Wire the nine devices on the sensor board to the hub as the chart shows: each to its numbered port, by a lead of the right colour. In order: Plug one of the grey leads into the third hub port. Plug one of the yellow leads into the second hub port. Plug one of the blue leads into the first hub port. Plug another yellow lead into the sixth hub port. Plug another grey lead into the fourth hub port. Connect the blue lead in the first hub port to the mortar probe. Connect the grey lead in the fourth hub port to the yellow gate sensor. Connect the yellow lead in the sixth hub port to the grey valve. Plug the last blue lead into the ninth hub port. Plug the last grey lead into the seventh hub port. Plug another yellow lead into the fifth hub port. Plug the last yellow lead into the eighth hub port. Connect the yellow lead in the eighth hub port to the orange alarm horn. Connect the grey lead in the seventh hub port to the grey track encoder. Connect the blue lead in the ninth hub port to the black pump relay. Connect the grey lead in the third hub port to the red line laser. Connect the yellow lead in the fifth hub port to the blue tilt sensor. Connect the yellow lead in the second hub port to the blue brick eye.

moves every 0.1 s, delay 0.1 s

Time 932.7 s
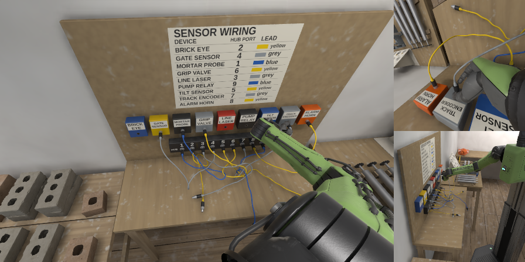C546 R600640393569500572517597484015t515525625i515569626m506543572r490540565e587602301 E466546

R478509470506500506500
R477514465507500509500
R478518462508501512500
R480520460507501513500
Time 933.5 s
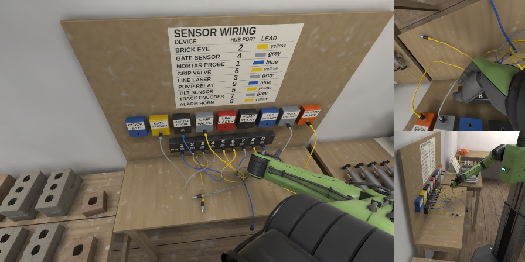C546 R583653362569510572486599500015t515525625i515568626m506543574r490541566e599599285 E466546

R488516468500500513500
R490513474500500511500
R492510481500501509500
R495506489
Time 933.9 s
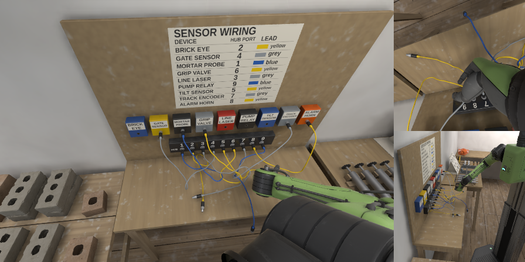C546 R578660349566522572468595501015t515525625i515568626m506543574r490541566e604595279 E466546

hold
R499501499500500500500
R500501500
hold
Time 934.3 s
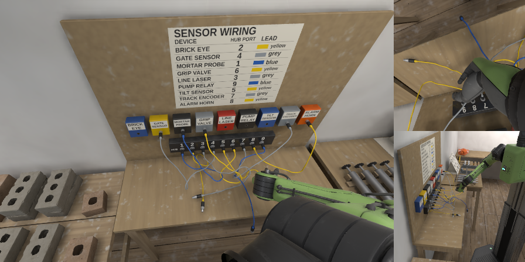C546 R577661347566524571465594501015t515525625i515568626m506543574r490541566e605594278 E466546

B500500499
B500500494
B500500487
B500500486
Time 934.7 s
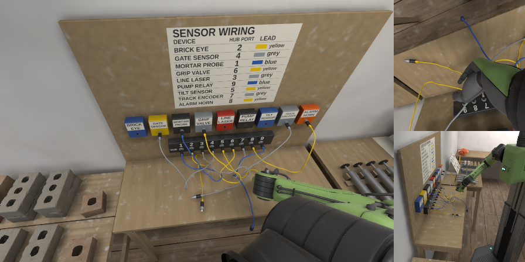C546 R577661347566524571465594501015t515525625i515568626m506543574r490541566e604594278 E466546

hold
hold
hold
B500500500
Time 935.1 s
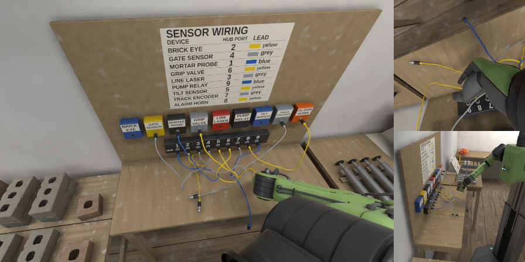C546 R577661348566524571465594501015t515525625i515568626m506543574r490541566e605594278 E466546

hold
hold
R499501498500500501500
R496505491500500504500
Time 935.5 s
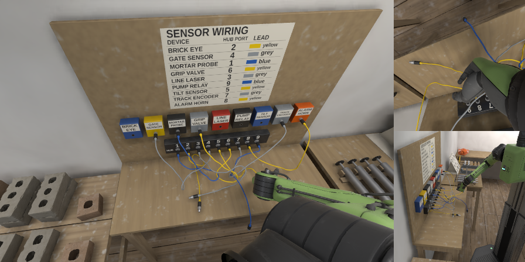C546 R577661348566524571465594501015t515525625i515568626m506543574r490541566e604594278 E466546

R494510483499501508500
R491514475498501512500
R489518469497501516500
R489520466496502517500
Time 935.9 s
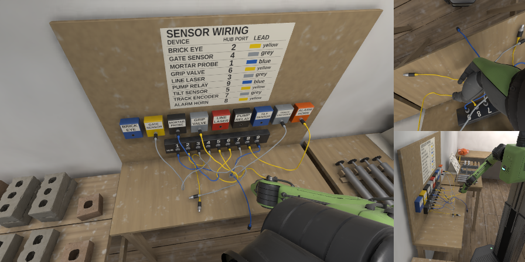C546 R574666339563535570452588499015t515525625i515568626m506543574r490541566e606592275 E466546

R489521467495502517500
R489521469495502518500
R489520470495503518500
R490520472495503518500
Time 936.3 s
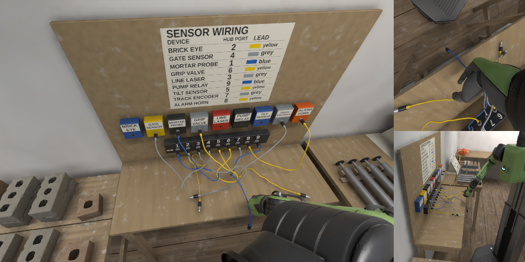C546 R568677324552557564429570495015t515525625i515568626m506543574r490541566e610588267 E466546

R492522474496503518500
R494524478497503518500
R495525481498504518500
R496525484500504518500
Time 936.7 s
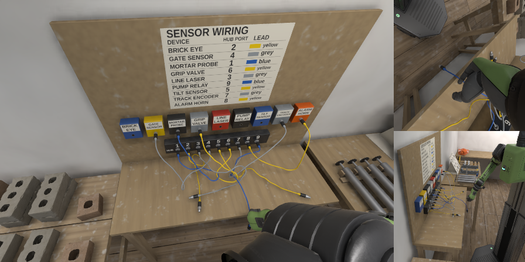C546 R565687315539571559414551496015t515525625i515568626m506543574r490541566e610589260 E466546

R497526487501505518500
R498526491503505517500
R498524494504505515500
R497521496504505513500
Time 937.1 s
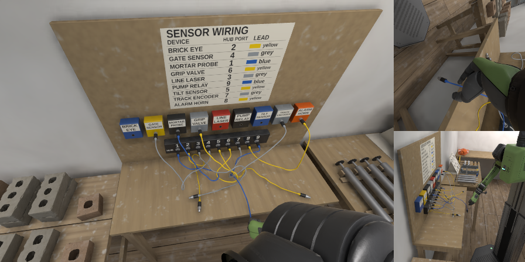C546 R563699310524577558404527504015t515525625i515568626m506543574r490541566e606596249 E466546

R497517496503505511500
R498513497503504509500
R499510499502503506500
R500506500501502503500
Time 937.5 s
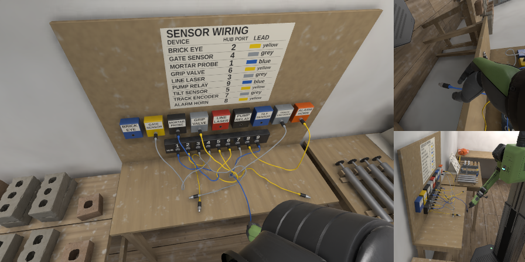C546 R562706309516578561401512511015t515525625i515568626m506543574r490541566e600603244 E466546

hold
hold
hold
R497505497504498501500
R495510495507497503500
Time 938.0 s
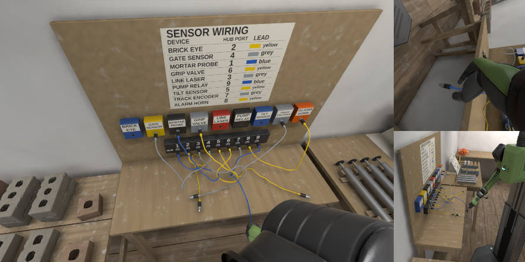C546 R562707309515577562401510512015t515525625i515568626m506543574r490541566e597606242 E466546

R494514497508498503500
R494515500508499502500
R495516503507500501500
R498517506505501500500
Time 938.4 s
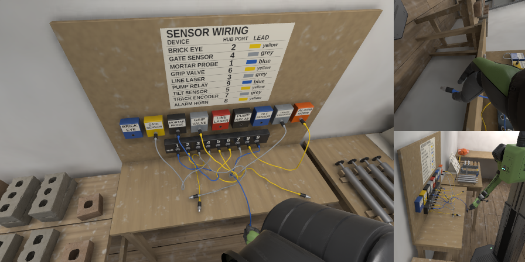C546 R559713308511570571401504510015t515525625i515568626m506543574r490541566e589614240 E466546

R500515510504502500500
R502513512502502500500
R502511510501502499500
R501508508501502499500
